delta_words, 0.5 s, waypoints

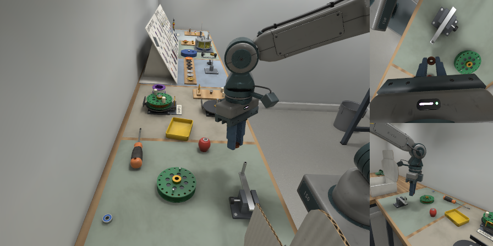R 153 370 482, 9 99 -11, -76 0 -65, 20. Camera 1348, 3 55 84, 100 -6 0

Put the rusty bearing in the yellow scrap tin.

R left 40 down 13 away 60 tipnear 12 cw 32 tipright 6 close 11
